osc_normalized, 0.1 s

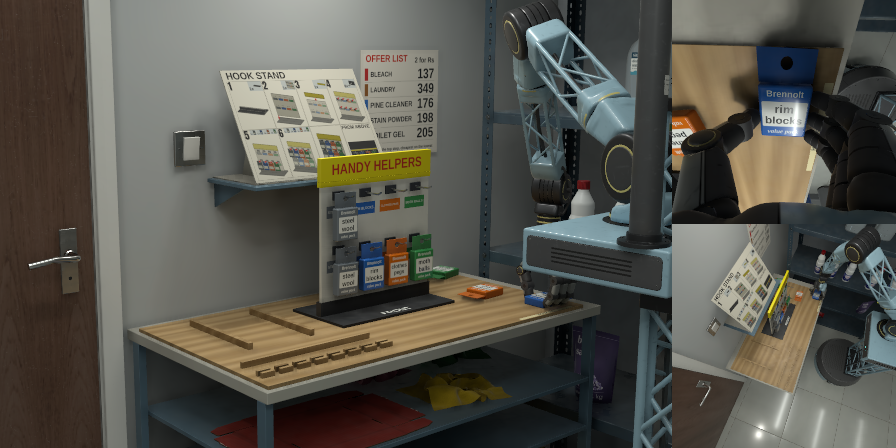R 558 -358 37, 1 7 -100, -100 7 0, 62, tips 0 -44 176, 30 42 178, 0 42 178, -30 42 178. Base. Camera -947 1688 658, 74 -65 -17, -66 -75 0

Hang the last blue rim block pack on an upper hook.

[0.000, -0.001, 0.040, -0.010, -0.001, 0.000, 0.38, 0.000, 0.000, 0.000, 0.000, 0.000, 0.000, 0.000, 0.000, 0.000, 0.000, 0.000, 0.000, 0.000, 0.000, 0.000]
